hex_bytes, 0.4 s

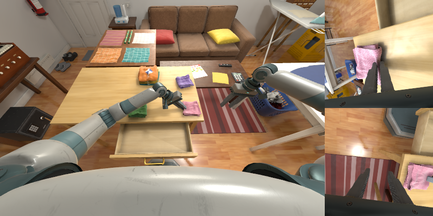R 414 581 392, -18 98 -1, -98 -18 0, 51. L 155 663 424, 67 74 0, -74 67 1, 8. Base. Head 0 57. Camera 1444, 0 84 54, 100 0 0

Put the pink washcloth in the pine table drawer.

8008008008008008009A97FD7B27B97D58017FFF62800800800800800
